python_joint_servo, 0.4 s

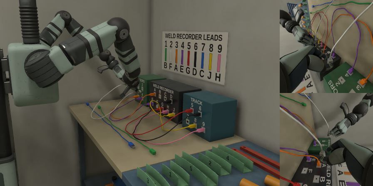R joints 121 -1 25 96 -28 21 -91, 563 96 141, 64 24 -73, 0 95 31, 3, tips 13 28 105, 13 50 106, 5 38 55, -8 36 48. L joints 143 32 4 107 -12 -11 -126, 562 245 159, 64 16 -75, 0 98 21, 3, tips 14 -28 104, 13 -50 106, 6 -38 55, -8 -36 49. Torso joints 764. Base. Camera -25 -1122 466, 43 87 -24, 90 -44 0
right.servo_j([2.105, -0.026, 0.437, 1.682, -0.482, 0.363, -1.595])
right.gripper.move(0.003)
right.move_thumb(0.013, 0.028, 0.105)
right.move_index(0.013, 0.050, 0.106)
right.move_middle(0.005, 0.038, 0.055)
right.move_ring(-0.008, 0.036, 0.048)
left.servo_j([2.490, 0.555, 0.065, 1.863, -0.202, -0.198, -2.200])
left.gripper.move(0.003)
left.move_thumb(0.014, -0.028, 0.104)
left.move_index(0.013, -0.050, 0.106)
left.move_middle(0.006, -0.038, 0.055)
left.move_ring(-0.008, -0.036, 0.049)
torso.move(0.764)
base.move(0.000, 0.000, 0.000)

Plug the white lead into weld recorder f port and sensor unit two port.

right.servo_j([2.062, -0.034, 0.427, 1.629, -0.490, 0.349, -1.600])
right.gripper.move(0.000)
right.move_thumb(0.014, 0.037, 0.103)
right.move_index(0.015, 0.040, 0.103)
left.servo_j([2.466, 0.563, 0.062, 1.817, -0.212, -0.227, -2.206])
left.gripper.move(0.000)
left.move_thumb(0.015, -0.036, 0.102)
left.move_index(0.014, -0.042, 0.104)
left.move_middle(0.006, -0.038, 0.054)
